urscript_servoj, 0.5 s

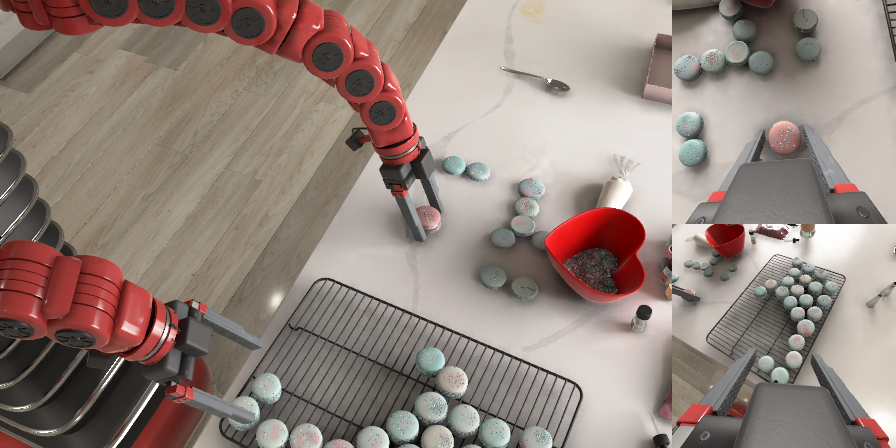R joints -2 13 28 25 74 -33 -1, 676 -186 156, 50 32 -81, 38 -92 -13, 80. L joints -29 33 28 -9 6 -13 -34, 746 240 15, 38 -2 -93, -6 -100 0, 55. Torso joints 781. Camera 991 -547 988, -30 57 -77, 90 43 -3
servoj([-0.0360, 0.2218, 0.4858, 0.4370, 1.2982, -0.5710, -0.0248]) # right
rq_move(0) # right
servoj([-0.5118, 0.5746, 0.4831, -0.1576, 0.1050, -0.2308, -0.6020]) # left
rq_move(80) # left
set_torso([0.781])

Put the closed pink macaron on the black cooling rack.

servoj([-0.5051, 0.5724, 0.4784, -0.1555, 0.1116, -0.2329, -0.6026]) # left
rq_move(89) # left
